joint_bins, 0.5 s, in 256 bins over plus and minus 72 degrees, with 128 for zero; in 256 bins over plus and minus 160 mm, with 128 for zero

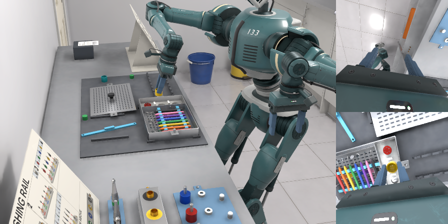R joints 101 46 -105 127 -104 83 -78, 404 -171 96, 27 -10 -96, -34 -94 0, 29. L joints 135 100 -115 122 -86 111 -86, 293 442 172, 0 0 -100, 94 -34 0, 75. Torso joints 390. Base. Camera 1119 1200 785, -43 -78 -46, -87 49 -1

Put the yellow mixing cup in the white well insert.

122 123 121 127 118 123 135 58 128 128 128 128 128 128 128 174 129 128 128 128
